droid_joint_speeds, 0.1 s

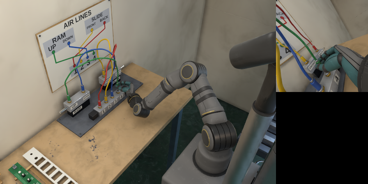R joints 38 60 39 108 12 -73 49, 637 -91 945, 98 18 -10, 18 -98 1, 8, tips 13 28 105, 18 49 105, 4 49 105. Torso joints 557. Base. Camera -116 695 1900, 46 -57 -68, -78 -62 0

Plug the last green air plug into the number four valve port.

[-0.02, 0.04, -0.02, -0.03, -0.02, -0.02, 0.01, 1.00, 0.000, 0.000, 0.000, 0.000, 0.000, 0.000, 0.000, 0.000, 0.000, 0.000, 0.000, 0.000, 0.00]
